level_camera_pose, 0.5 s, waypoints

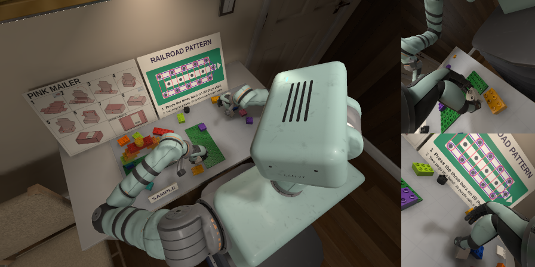R 136 729 573, 0 100 0, -50 0 87, 42, tips 13 12 104, 17 66 105, 3 66 105. L 18 717 298, 1 100 -1, -89 0 -45, 26, tips 13 -17 105, 18 -55 105, 3 -56 105. Base. Camera 798, 3 86 51, 100 -4 0
R534682393500600500450500587042t500500500i500500500m500500500 L504679325501600499411500455026t500500500i500500500m500500500 B500500500

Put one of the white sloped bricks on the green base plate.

R552686407500600500450500587042m500499500 L514689333501600500412501452012t502481496i499511497m500506498
